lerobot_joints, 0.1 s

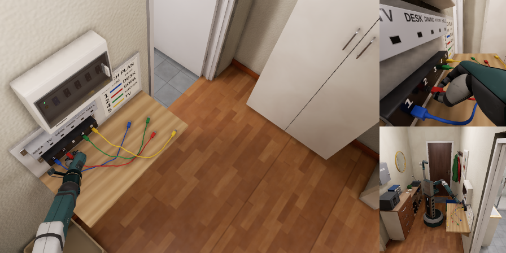R joints 93 52 78 -10 61, 51 -787 113, 50 -58 -65, -74 -67 3, 4, tips 17 32 124, 16 58 125, 7 45 62. Torso joints 614. Base. Camera -260 -212 1373, -18 -46 -87, -98 18 11
{"j1.pos": 93.3, "j2.pos": 52.2, "j3.pos": 78.2, "j4.pos": -10.3, "j5.pos": 61.4, "grip.pos": 4, "thumb_x.pos": 17.4, "thumb_y.pos": 32.1, "thumb_z.pos": 123.9, "index_x.pos": 16.3, "index_y.pos": 57.6, "index_z.pos": 125.5, "middle_x.pos": 6.7, "middle_y.pos": 44.8, "middle_z.pos": 62.1, "t1.pos": 613.8, "forward.pos": 0.0, "left.pos": 0.0, "turn_left.pos": 0.0}

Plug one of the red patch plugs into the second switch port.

{"j1.pos": 93.1, "j2.pos": 52.5, "j3.pos": 77.6, "j4.pos": -9.9, "j5.pos": 61.5, "grip.pos": 0, "thumb_x.pos": 17.4, "thumb_y.pos": 45.1, "thumb_z.pos": 119.9, "index_x.pos": 18.4, "index_y.pos": 44.0, "index_z.pos": 120.6, "middle_x.pos": 6.6, "middle_y.pos": 44.8, "middle_z.pos": 62.4, "t1.pos": 613.8, "forward.pos": 0.0, "left.pos": 0.0, "turn_left.pos": 0.0}
